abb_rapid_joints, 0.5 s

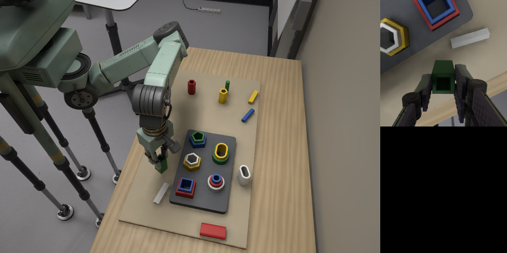R joints -31 111 68 113 62 100 -57, 562 -211 123, 0 0 -100, -55 -84 0, 27. Torso joints 588. Base. Camera 724 -618 820, -10 61 -79, 98 17 0
MoveAbsJ [-30.6,110.7,67.9,113.4,61.8,100.4,-56.6], vmax, fine, tool0;
g_MoveTo 27.1;
Set_torso [588.0];
Set_base [0.0,0.0,0.0];

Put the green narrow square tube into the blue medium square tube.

MoveAbsJ [-23.5,116.8,75.6,96.2,61.3,100.0,-72.1], vmax, fine, tool0;
g_MoveTo 17.4;
